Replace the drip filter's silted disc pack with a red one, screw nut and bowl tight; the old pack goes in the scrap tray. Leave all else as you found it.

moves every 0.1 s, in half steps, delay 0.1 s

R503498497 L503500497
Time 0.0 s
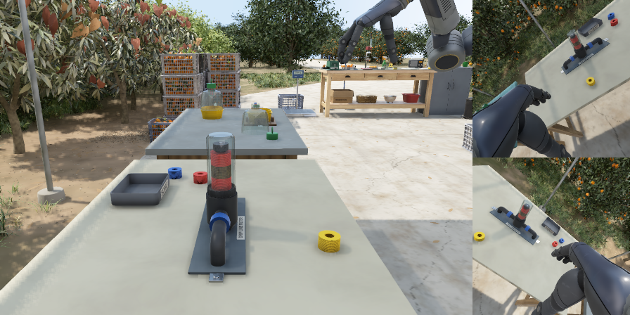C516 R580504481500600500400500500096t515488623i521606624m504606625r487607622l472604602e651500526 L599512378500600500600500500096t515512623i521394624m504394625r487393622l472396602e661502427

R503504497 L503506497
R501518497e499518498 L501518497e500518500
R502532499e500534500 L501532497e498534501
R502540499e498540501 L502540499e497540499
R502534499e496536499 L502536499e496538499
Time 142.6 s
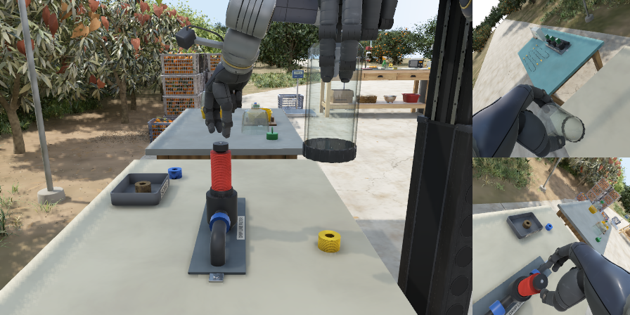C516 R492534435500600500463500593042t513518624i524575625m506577625r490542558l478540553e512473484 L525504357500600500519500598049t515487624i524423625m506423625r490457556l478459551e601461346

R488460561500478500500l500500503e478460564 L463508596502478499500e394478537
R482476581500470500500l500500503e473468588 L462508598500478500500e400466548
R480484596500464500500r500500502l500500502e477470606 L462506598500478500500e405456559
R479486601500462500500r500500502e486468616 L464506597500478500500e413446571
R479486601500462500500e497468618 L463508596500478500500e417448583
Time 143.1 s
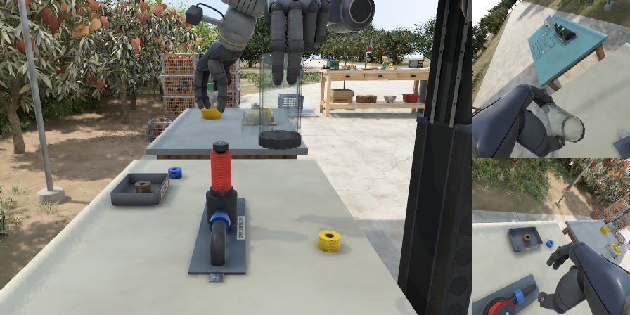C516 R487526452500600500443500582050t515514624i524579625m506579625r490541564l478540558e506461505 L515506380500600500500500600049t515487624i524423625m506423625r490457556l478459551e574455357

R479486601500462500500r500500502l501500501e509470621 L463508596500478500500e422464585
R479486599500462500500r500499501e520472624 L463506596500478500500e428478590
R479488599502462499500e530492629 L462508594503480501500e432494591
R477488601502462499500e539528637 L460508594503480501500e438500595
R477486601500462500500e550550639 L462508594500478500500e443508600
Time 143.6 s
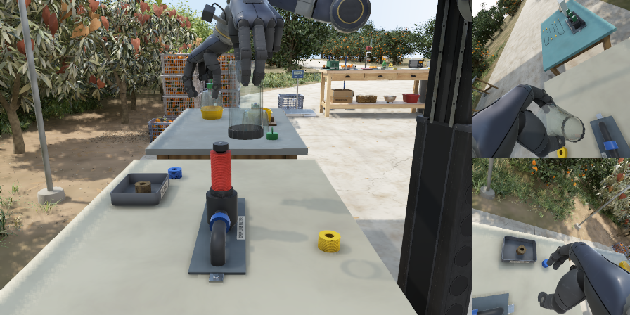C516 R480523482500600500415500552050t515514624i524579625m506580625r490540566l479540559e509454540 L503509409500600500477500597049t515487624i524423625m506423625r490457556l478459551e553446381

R477486601500462500500e567554632 L464506593500480500500e453510603
R479486601500462500500e582546619 L468508584501482502500e467506601
R480486596500462500500e591528601 L474506569501484502500e477504593
R481486588501466502500e588514579 L482502550501488502500e487504573
R485488574501472502500e575512558 L491502530503492501500e493504550
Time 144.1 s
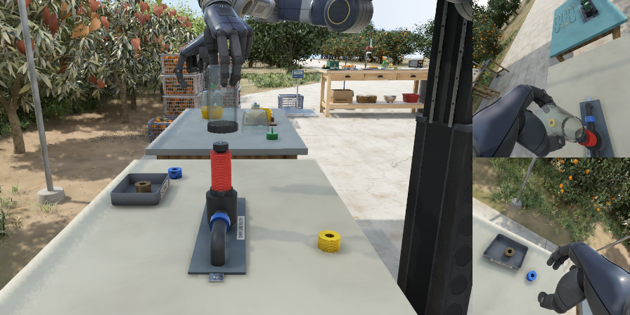C516 R473519507501600500402501521050t515514624i524579625m506580625r490540566l479540559e529465575 L493511430500600499461501592049t515487624i524423625m506423625r490457556l478459551e542447408

R489492552500478500500e553510536 L497500511
R493494532500486500500
R498498515502494499500 L501500496
hold
hold
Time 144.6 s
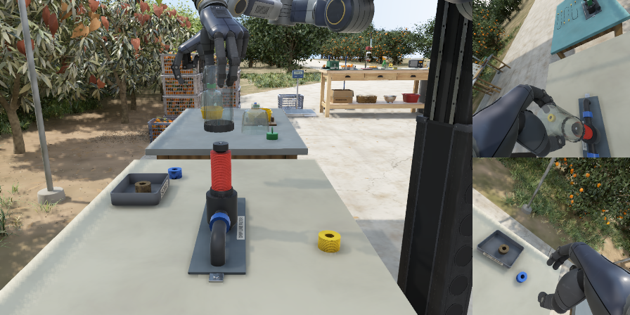C516 R470518521500600500400500504050t515514624i524579625m506580625r490540566l479540559e543467585 L491512435500600500458500591049t515487624i524423625m506423625r490457556l478459551e541448414

hold
hold
hold
R503498497 L505498496
R505496494 L506500494
R505496494 L506500492
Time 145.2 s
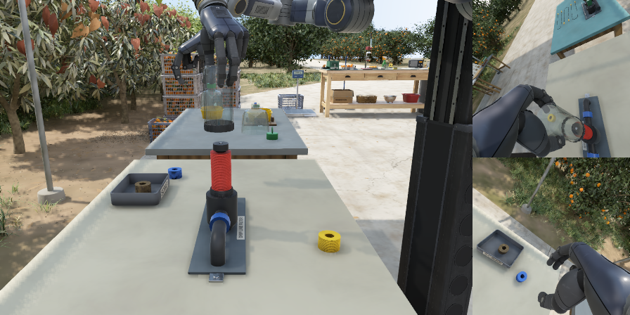C516 R470518521500600500400500504050t515514624i524579625m506580625r490540566l479540559e543467585 L492512435500600500458500591049t515487624i524423625m506423625r490457556l478459551e541448414

hold
hold
hold
L506516498
L506536498
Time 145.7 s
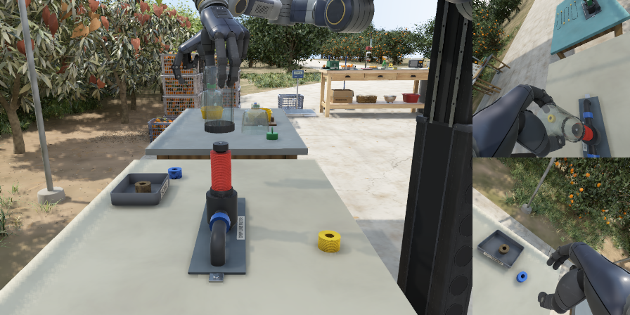C516 R471518520500600500400500504050t515514624i524579625m506580625r490540566l479540559e542467584 L492512434500600500458500591049t515487624i524423625m506423625r490457556l478459551e541447413

L505544496t505449481
L503548497
L504552499e492524507
L504554499
L504558501
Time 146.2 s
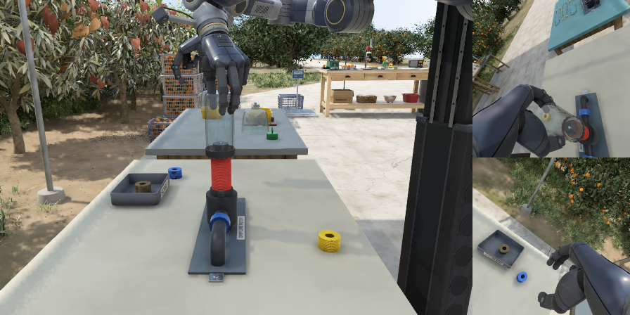C516 R470518520500600500400500504050t515514624i524579625m506580625r490540566l479540559e542467584 L492526434500600500458500591049t515487624i524423625m506423625r490457556l478459551e539453413

L504560499
L503554497
L503544497
R503498497 L502532499
L503522501e498510513
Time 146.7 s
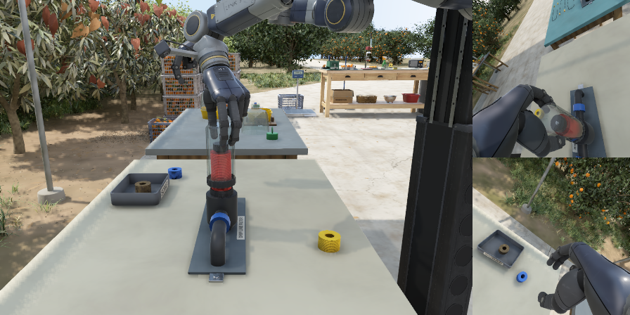C516 R470518520500600500400500504050t515514624i524579625m506580625r490540566l479540559e542467584 L492541434500600500458500591049t515487624i524423625m506423625r490457556l478459551e537462413

L504510499e499504509
L504500499
hold
hold
L502498499500514500500
L502500499500534500500
